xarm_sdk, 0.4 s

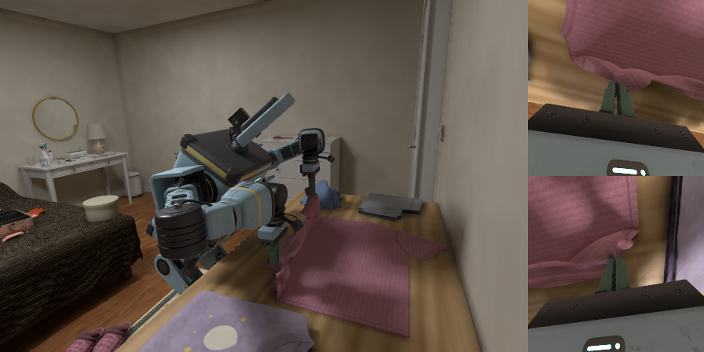R 359 -214 875, 0 0 -100, 0 -100 0, 3. L 352 231 969, 5 0 -100, 0 -100 0, 6. Base. Camera 680 -947 1333, -41 88 -24, 91 42 -4
right.set_servo_cartesian([358.7, -214.1, 875.4, -179.9, -0.3, 0.0])
right.set_gripper_position(25)
left.set_servo_cartesian([352.4, 230.9, 969.2, -179.8, -3.0, 0.2])
left.set_gripper_position(43)
base.move(0.0, 0.0, 0.0)

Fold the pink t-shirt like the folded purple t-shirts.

right.set_servo_cartesian([366.2, -214.6, 874.4, -180.0, 1.7, 0.0])
right.set_gripper_position(5)
left.set_servo_cartesian([369.0, 231.0, 966.0, -179.9, -0.9, 0.2])
left.set_gripper_position(56)
